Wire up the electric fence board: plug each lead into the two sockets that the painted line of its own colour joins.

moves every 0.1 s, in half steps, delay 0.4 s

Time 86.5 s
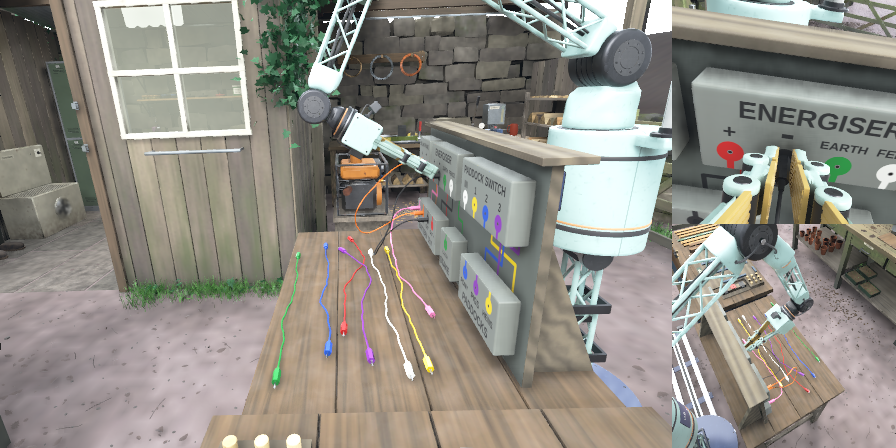C518 R557548507587550499499500400013e543404516

hold
hold
R485492499500500500520
R464478499
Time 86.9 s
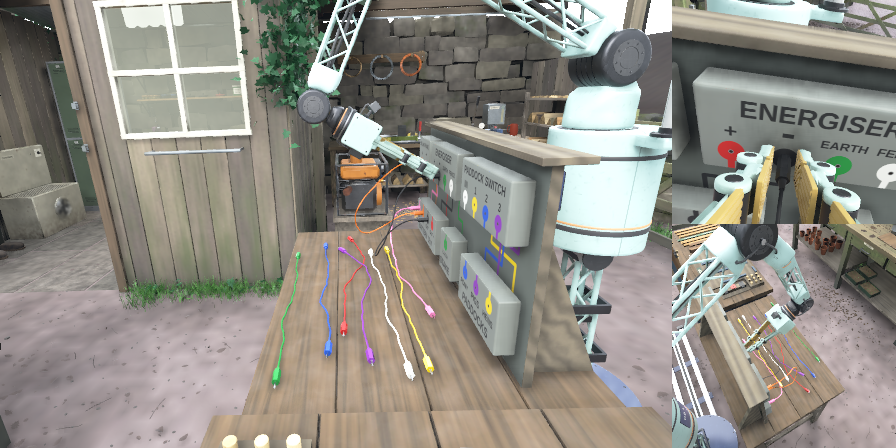C518 R557548507587550499499500400024e543404516

R435466497500502500500
R411460492500508500500
R391466484500520500500
R379476475499532497500
R377498464499544497500
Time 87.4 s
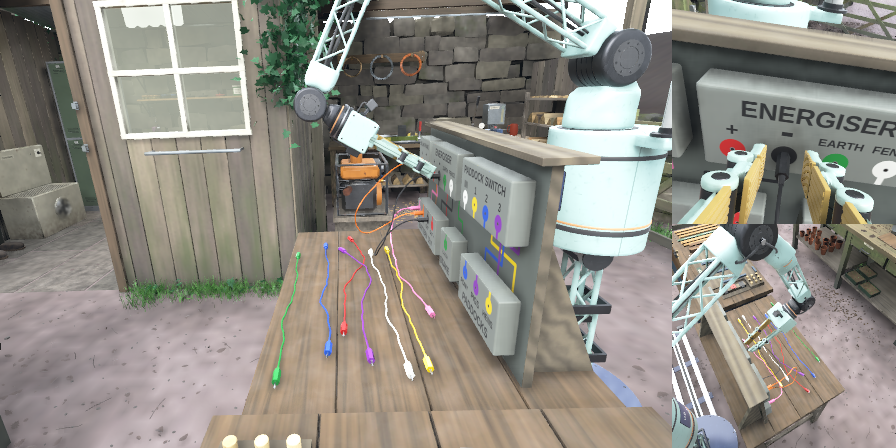C518 R552545507586550499499500400044e543404516

R385524447499552497500
R404548433498556499500
R422566425497560501500
R438578421497562501500
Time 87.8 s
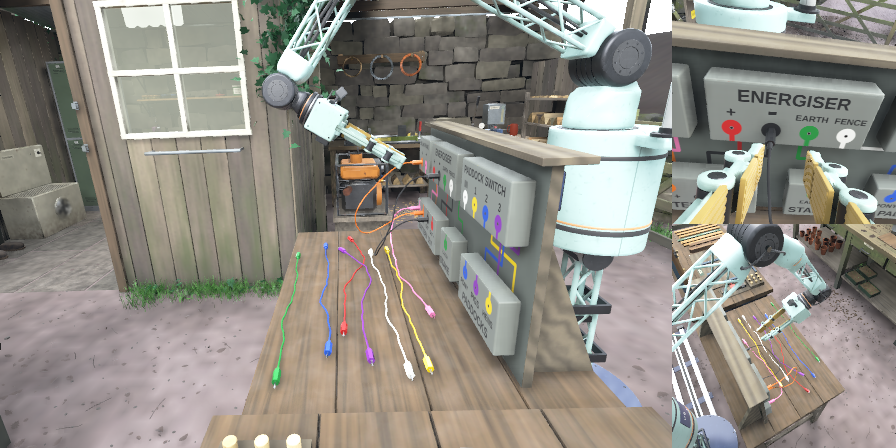C518 R528539503585551486483500401044e537413523

R449586421497566503500
R457592422497566503500
R463596424499566504500
R467604425500564504500
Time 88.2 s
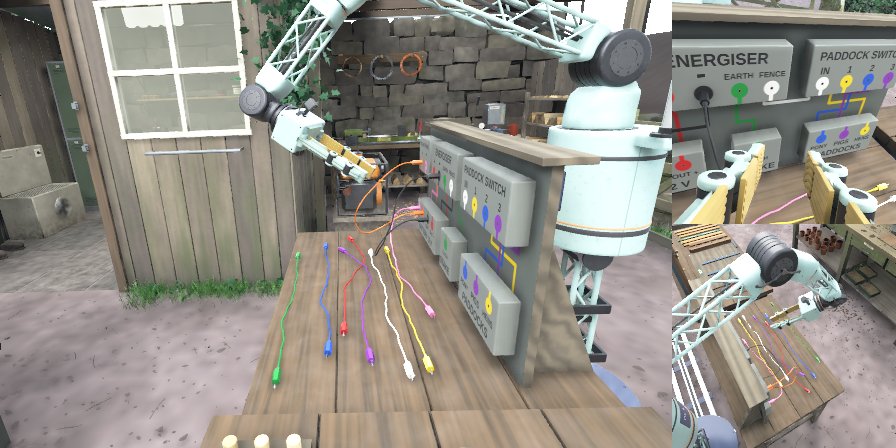C518 R509549488574550456448502415044e531427530

R474612432500560504500
R484616447500554504500
R492612465502546505500
R519600477502536505500
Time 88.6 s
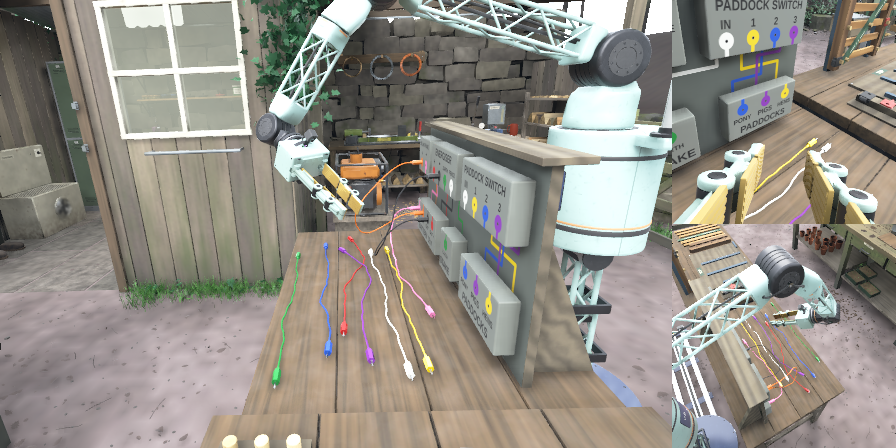C518 R500569472550549428417502444044e529433533

R555584485503528503500
R590566489503518503500
R617548491504508501500
R627532493
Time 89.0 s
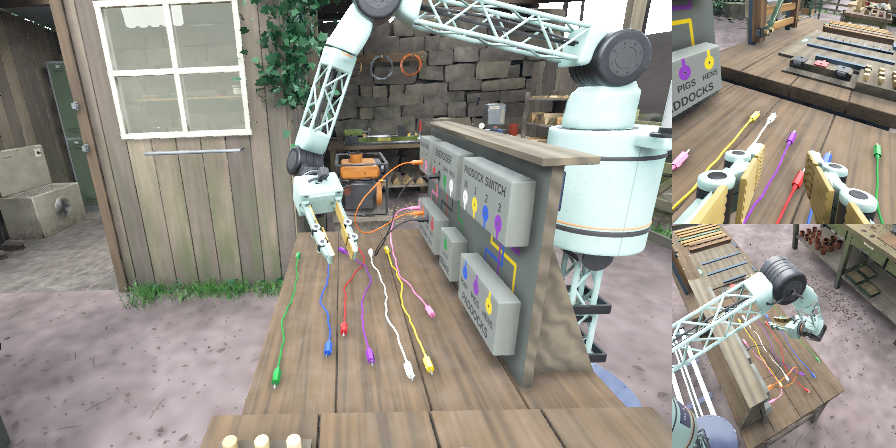C518 R498592461523549416403501474044e526444533

R624520496
R613510496
R600506497
R582504497
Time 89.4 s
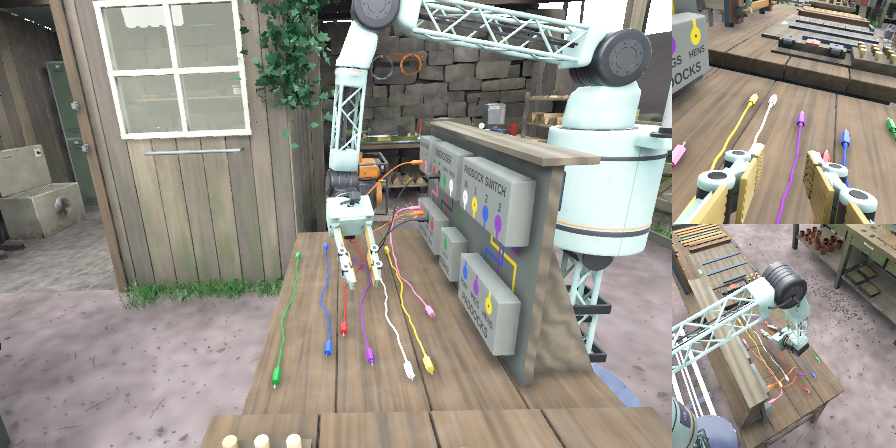C518 R517605459512549414401499486044e525446532

R565502497
R544500497
R520500497
R504500500
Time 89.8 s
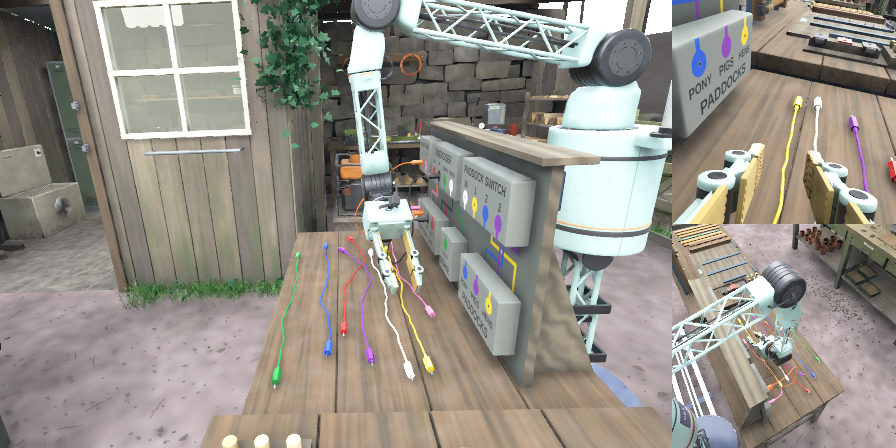C518 R540607459511550414401499487044e525447531

hold
hold
R500500500500500500500
hold
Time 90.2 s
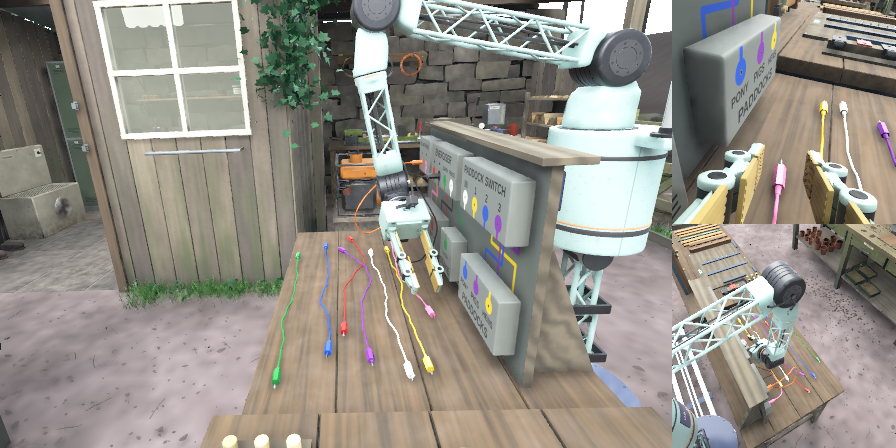C518 R548607458512550414401500485044e525447530

hold
hold
hold
hold
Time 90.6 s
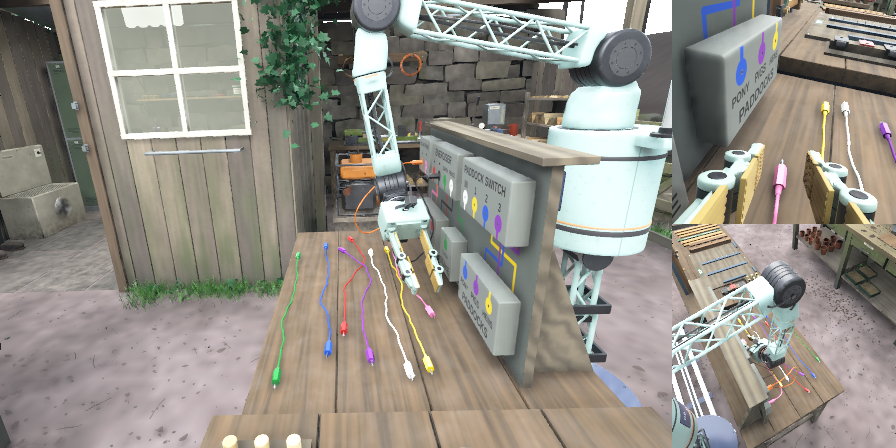C518 R547607458513550414401500485044e525447530

hold
hold
hold
R502516490500502500480
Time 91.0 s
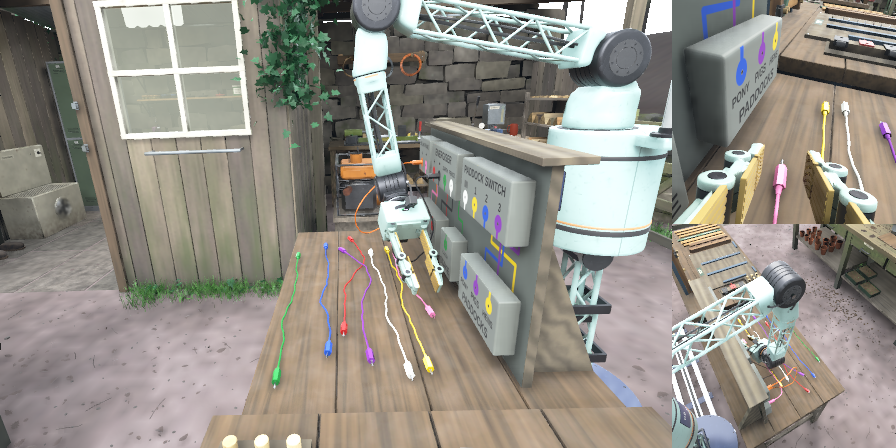C518 R547607458513550414401500485044e525447530

R504530478
R505538476
R504532484
R504526491
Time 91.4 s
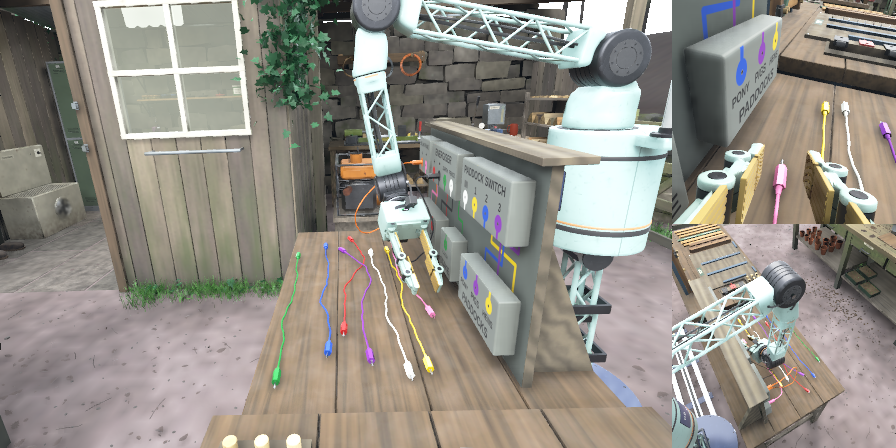C518 R548608458513550414401500485044e525448530

R500522494
R500512496
hold
R500500500
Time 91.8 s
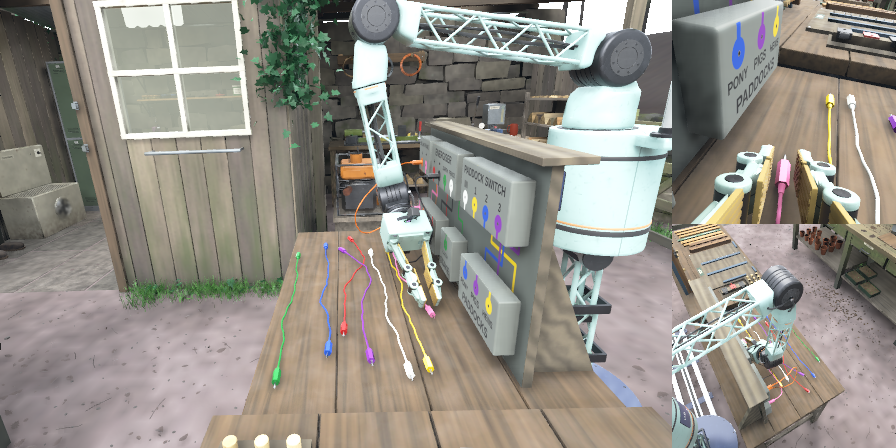C518 R548615454513550414401500485024e523456526

R502500501500500500476
hold
R500500500
hold
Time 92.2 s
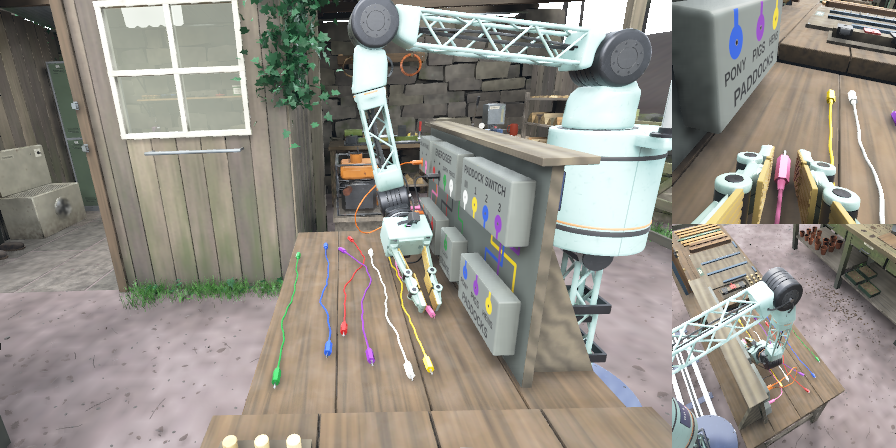C518 R548617453513550414401500485024e523457525

hold
hold
hold
hold
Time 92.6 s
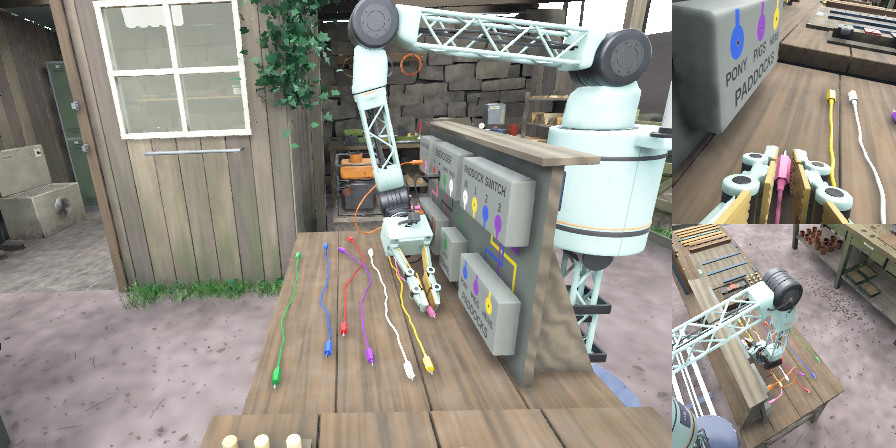C518 R549617453513550414401500485014e523457525

R485478501502500501500
R466458500504500501500
R434454500506500500500
R404464500508500501500
R380476501508500501500
R370482504507500503500
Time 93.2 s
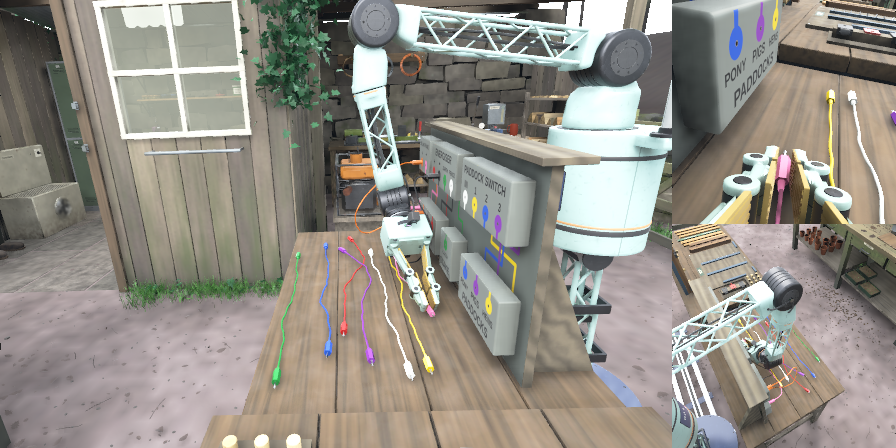C518 R546614453512550414401500486013e524452525

R368486516507502503500
R373488535507504505500
R385484559507500505500
R395482578505494504500
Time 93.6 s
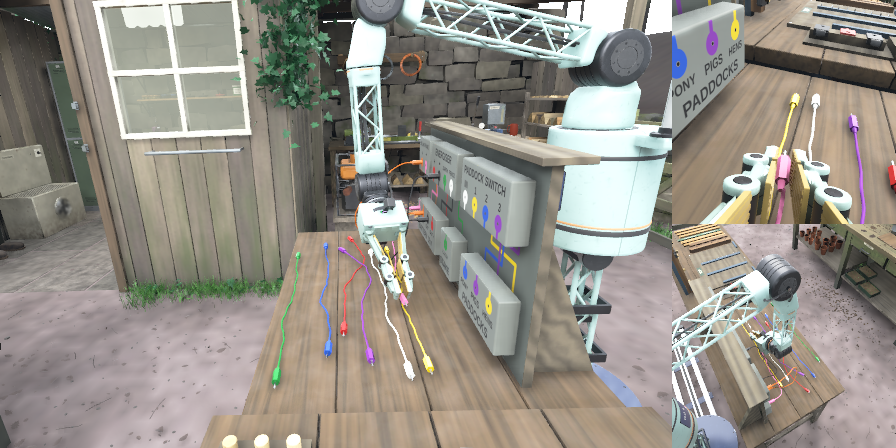C518 R526607453514555418401501484013e526443524

R410482596505484504500
R425482606505478504500
R439480616505476504500
R447478621503472503500
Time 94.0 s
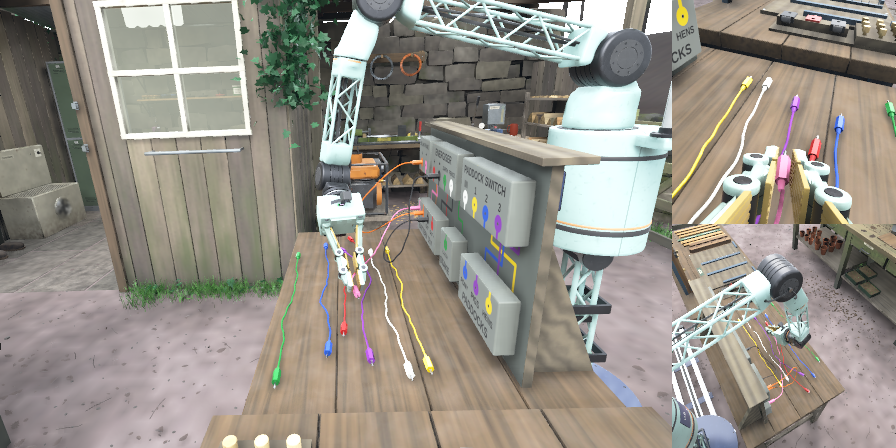C518 R500604462516559421402501481013e526443532

R457474623502468501500
R462472622502466501500
R470464623500464500500
R479458623500462500500
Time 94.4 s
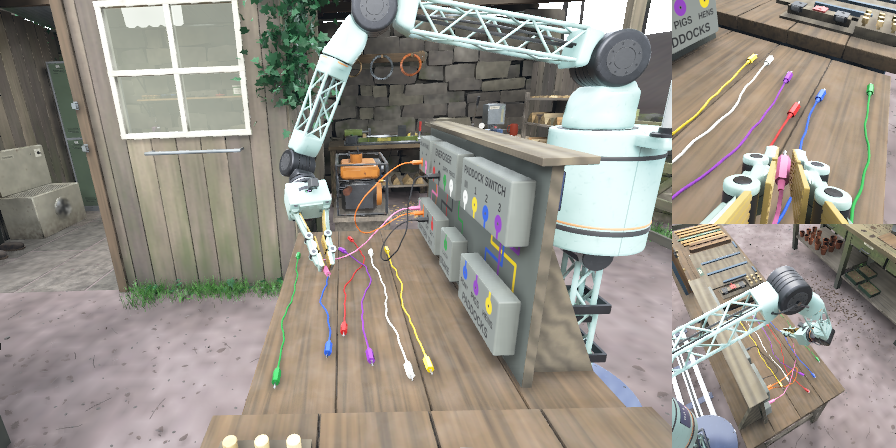C518 R484599485527562427406500465013e525448545

R488450620499460497500
R500444618499458497500
R513436612498456495500
R530430606498456495500
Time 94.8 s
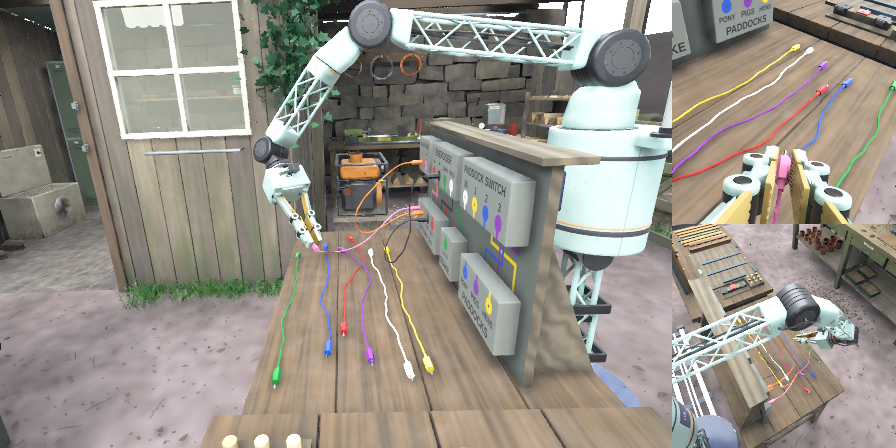C518 R476592512544563436418499443013e524458556

R551426590497456492500
R569422576497456490500
R591426554500456489500
R607432534500458489500
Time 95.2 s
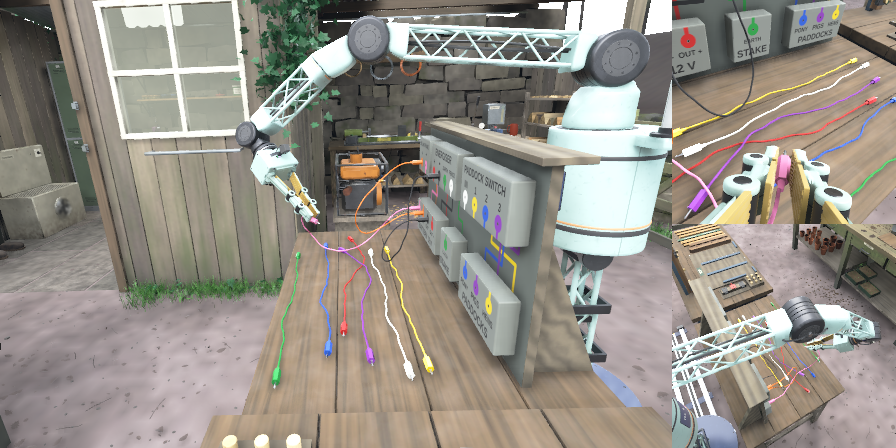C518 R476579536560563451437499422013e524462562

R619440513500458489500
R622448500500460489500
R626454490500464489500
R626458488498468489500
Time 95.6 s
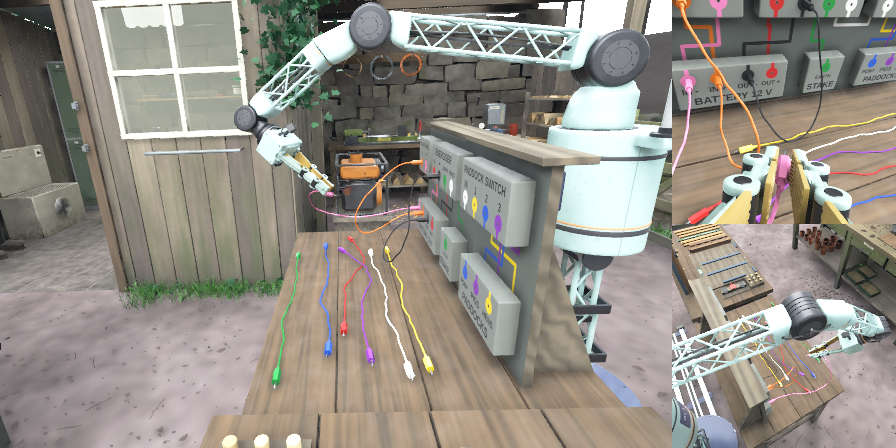C518 R491564551573560468460499408013e527445561

R622466489499472487500
R612474492500478489500
R601484494499484491500
R589490496498492493500
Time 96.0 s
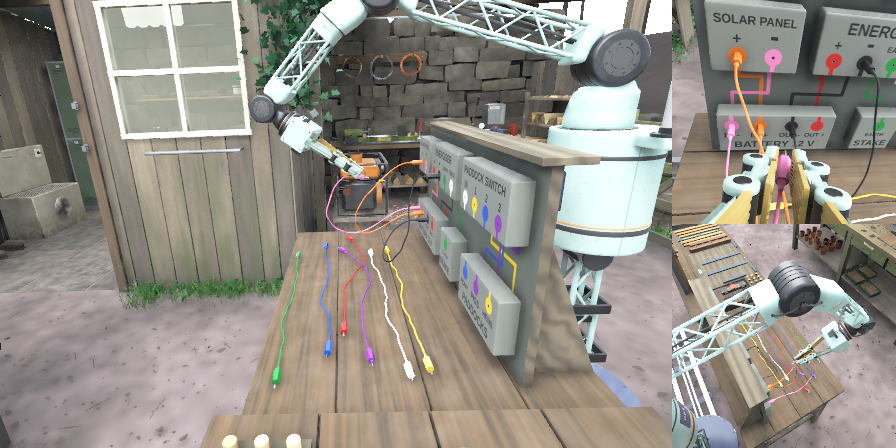C518 R517553551582556487485500401013e533422551

R572496496500496496500
R555498495
R534498496
hold
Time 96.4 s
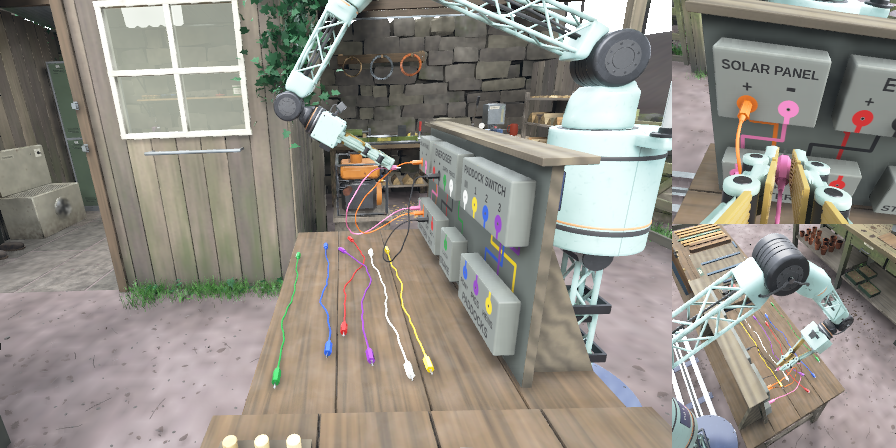C518 R540549550586551499498500400013e538410546

hold
hold
hold
hold
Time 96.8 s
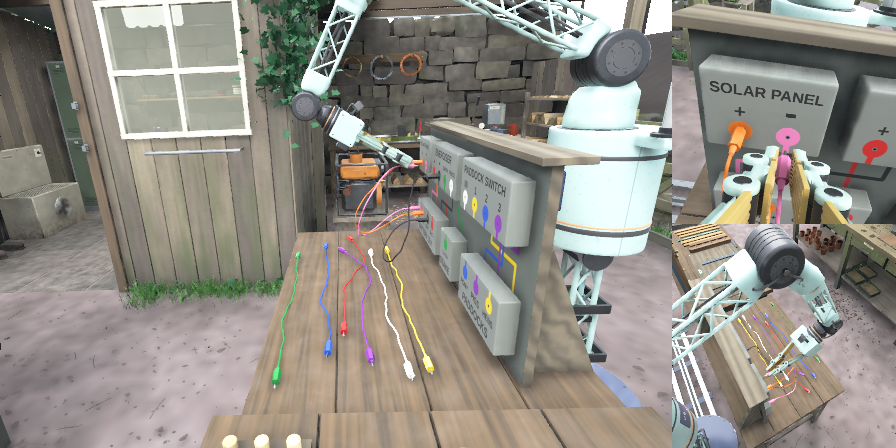C518 R549548550586551500499500400013e540407545

hold
hold
hold
hold
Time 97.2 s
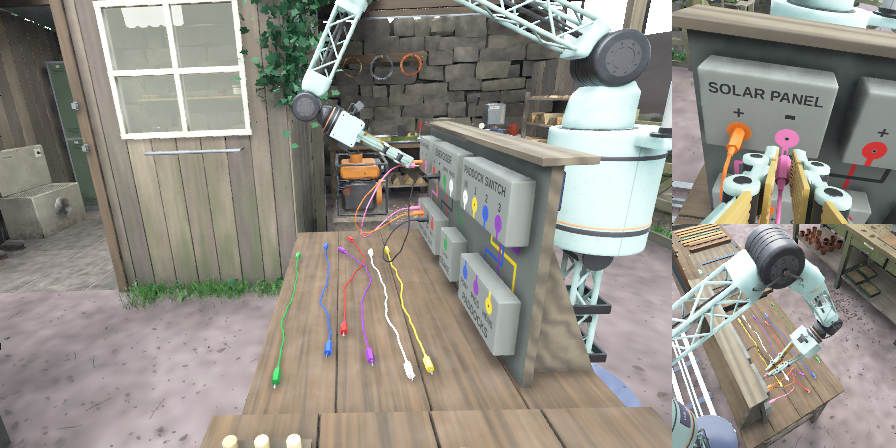C518 R549548550587550500499500400013e540407545

hold
hold
R511500500
R522500500
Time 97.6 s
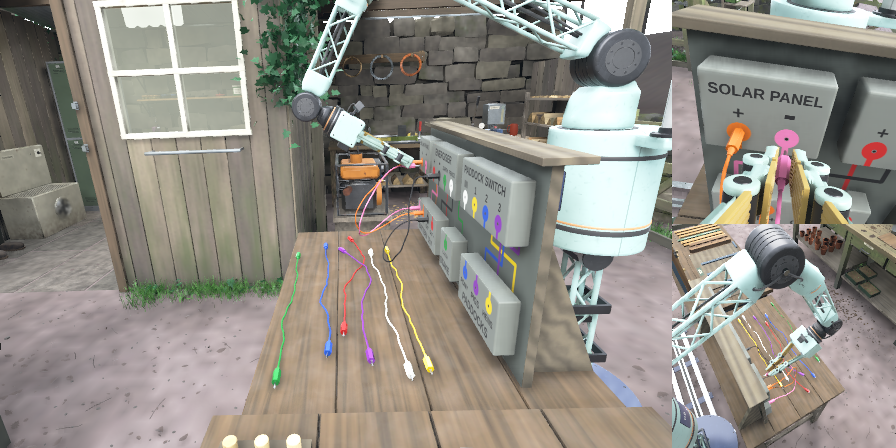C518 R549548550587550499499500400013e540407545

R522498500
R517498500
R515500499
R515500499
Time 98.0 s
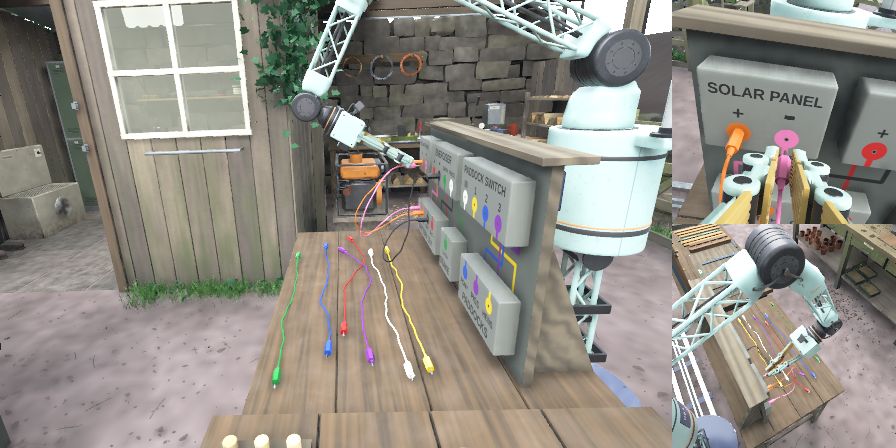C518 R551548550587550499499500400013e541406545

R517500500
R522500500
R526500499
R528500500
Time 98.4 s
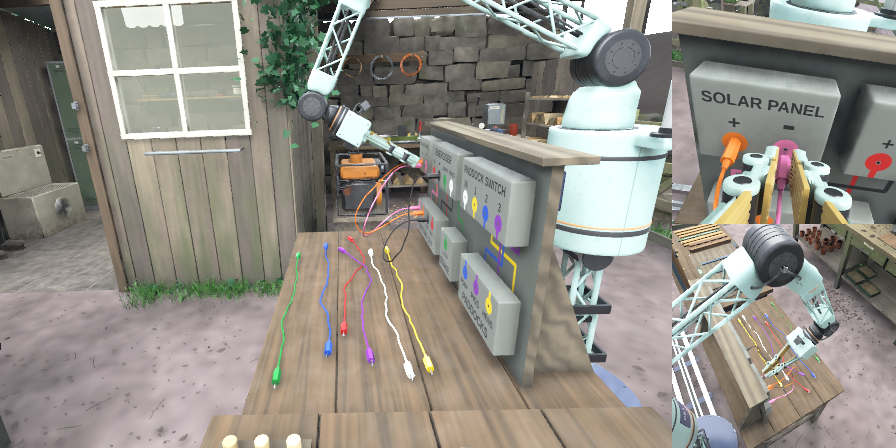C518 R555548550587550499499500400013e542404546

R522500500
hold
R508500501
R500500500
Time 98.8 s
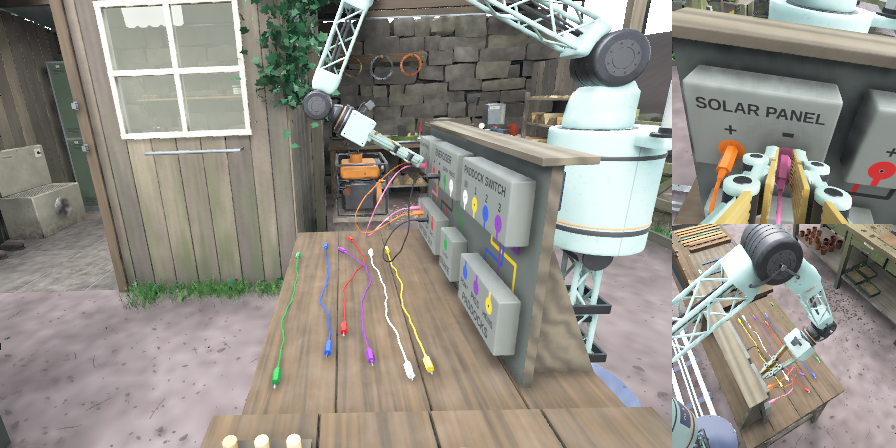C518 R558548550586551500499500400013e543402546

R497500501
hold
R497500501
hold
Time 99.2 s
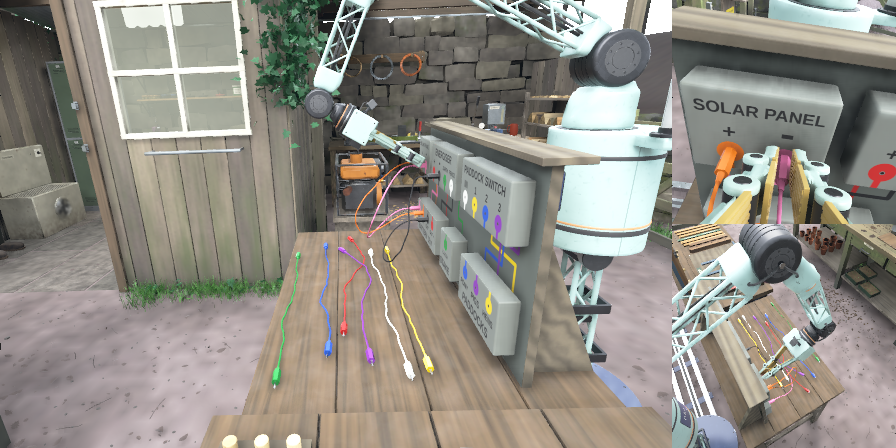C518 R558548550586551499499500400013e543402546

hold
R497500501500500500510
hold
hold
hold
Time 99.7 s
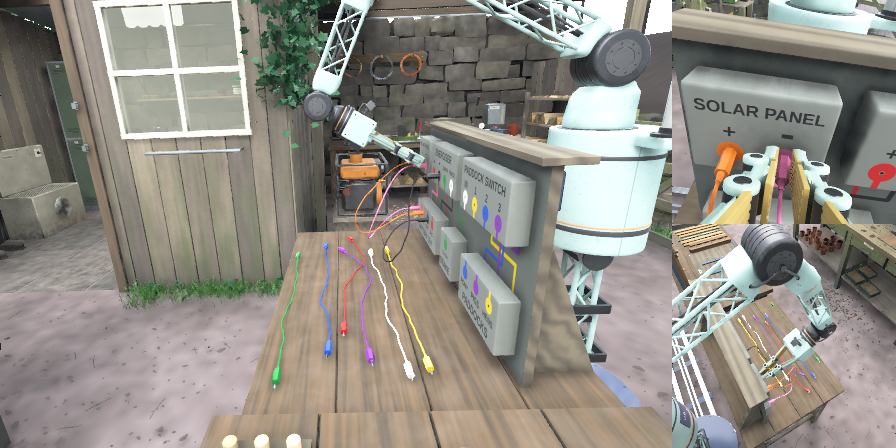C518 R558548550587550499499500400013e542403546

R496498499500500500520
R477486498
R453472495
R425464482500504500500
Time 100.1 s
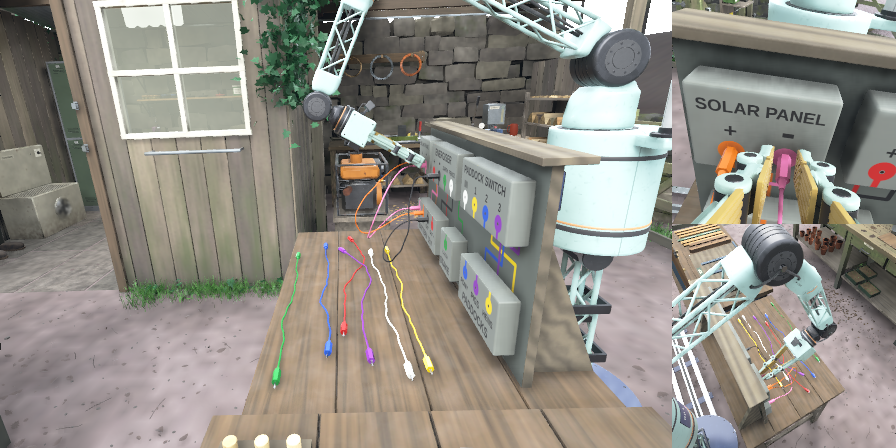C518 R557548550587550499499500400024e542403546

R405462468500508500500
R393470448501516498500
R396482430501524498500
R407498413499532497500
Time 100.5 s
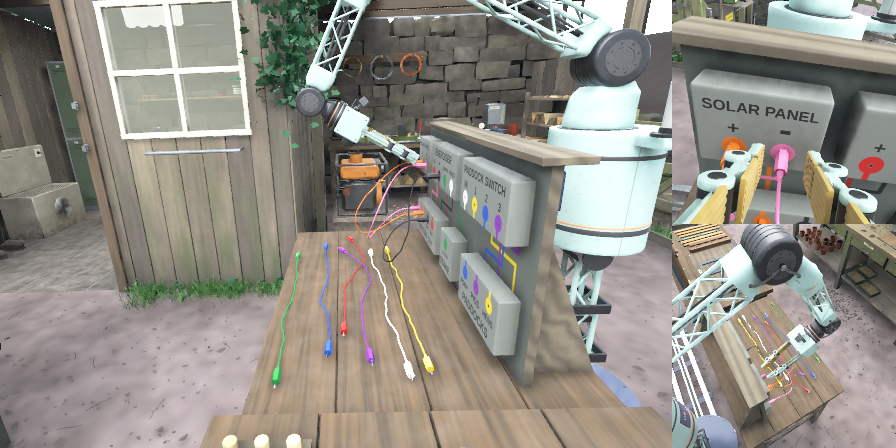C518 R548543548586550498498500400043e542404545

R423510398498536499500
R445522387498538499500
R464530377498542499500
R480536373497546501500
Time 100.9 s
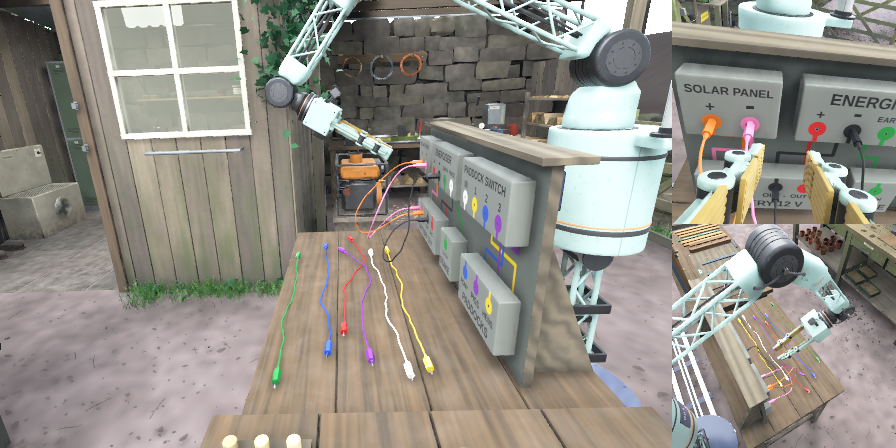C518 R526539534585550486483501401043e537412542

R490540374497548503500
R500544376497550503500
R505546375497552503500
R511546376497552503500
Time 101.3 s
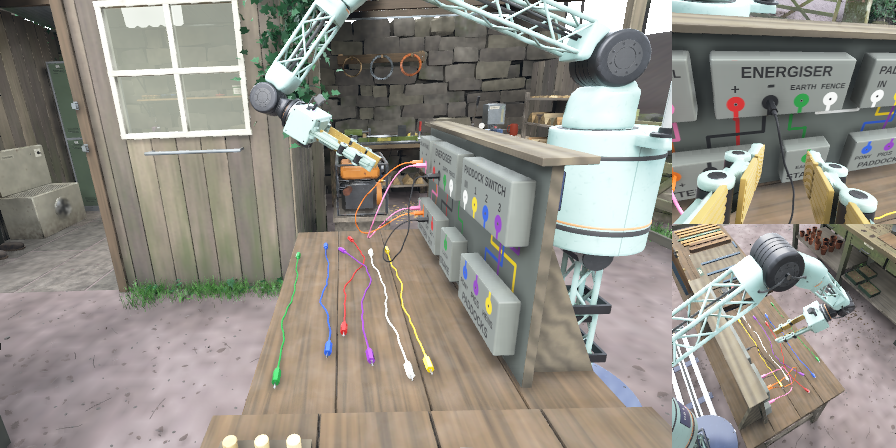C518 R518544509579550465458502409043e534418537

R515546377499552504500
R517550378499552502500
R516552380501550503500
R515558382501548503500
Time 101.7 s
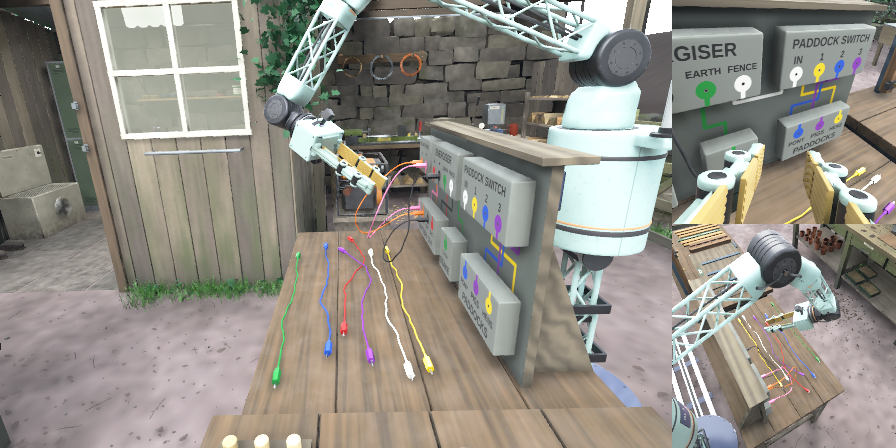C518 R519554482564549441431501427043e535417533

R516562384500546504500
R516568386501546503500
R515574388501542503500
R514580392501538503500
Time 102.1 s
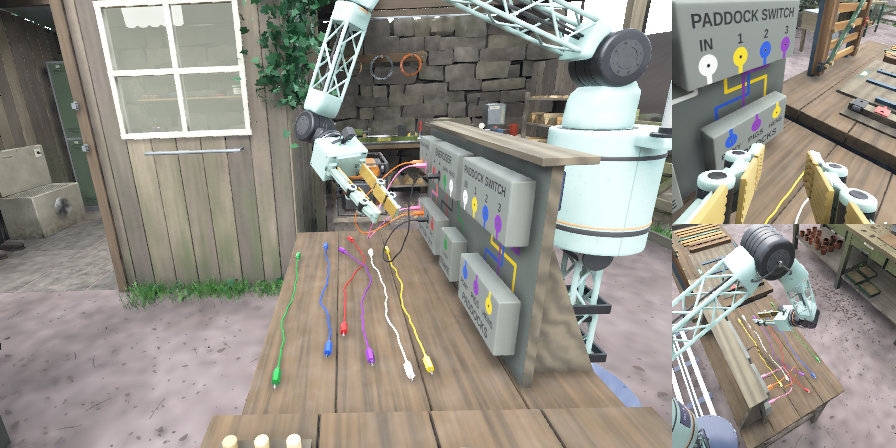C518 R523565456541549423411501454043e536415525

R511586397501536503500
R510586407501532503500
R507586419501526503500
R504578433502518501500
